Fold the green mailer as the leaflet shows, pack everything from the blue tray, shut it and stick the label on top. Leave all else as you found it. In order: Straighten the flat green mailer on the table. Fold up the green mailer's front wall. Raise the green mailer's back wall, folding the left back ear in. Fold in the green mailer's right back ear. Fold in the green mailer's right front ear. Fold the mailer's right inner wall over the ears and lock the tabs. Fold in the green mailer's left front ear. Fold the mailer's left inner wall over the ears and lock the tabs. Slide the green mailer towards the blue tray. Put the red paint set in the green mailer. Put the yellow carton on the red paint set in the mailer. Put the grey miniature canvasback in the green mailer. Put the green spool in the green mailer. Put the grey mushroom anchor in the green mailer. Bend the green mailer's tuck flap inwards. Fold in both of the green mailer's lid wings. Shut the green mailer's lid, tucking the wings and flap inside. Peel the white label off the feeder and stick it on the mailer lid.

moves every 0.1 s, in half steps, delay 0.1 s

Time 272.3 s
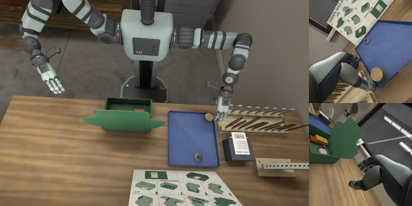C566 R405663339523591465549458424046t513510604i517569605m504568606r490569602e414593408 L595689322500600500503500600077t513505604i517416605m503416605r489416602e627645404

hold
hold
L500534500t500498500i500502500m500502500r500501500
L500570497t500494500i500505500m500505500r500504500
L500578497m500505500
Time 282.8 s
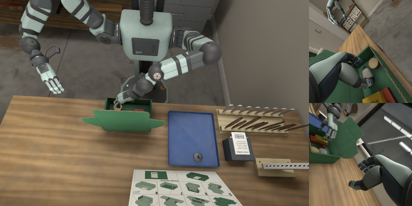C566 R405663339523591465549458424046t513510604i517569605m504568606r490569602e414592409 L481686332500600500598500521055t513494604i518426605m503427605r489427603e566617357

L644496483500442500500i500501500
L641496483500442500500
L643496484502442499500
L643498482502444499500
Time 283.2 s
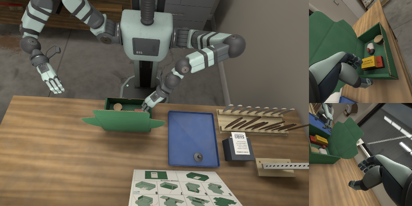C566 R405663339523591465549458424046t513510604i517569605m504568606r490569602e414593409 L512686328499600500579501561053t513493604i518428605m503428605r489428603e591616367

L633498464499448498500e566522546
L619498442499452498500
L601498415502458499500
L586498391502464499500
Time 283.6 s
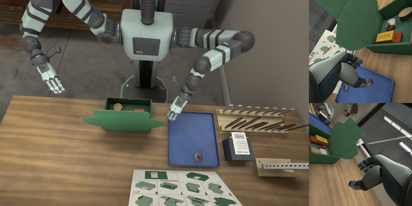C566 R405663339523591465549458424046t513510604i517569605m504568606r490569602e414593408 L540685318499600500551500586053t513493604i518428605m503428605r489428603e606620378

L579500382499466498500
L579498382499466498500
L582498382499466498500
L579500382497466500500e452518446
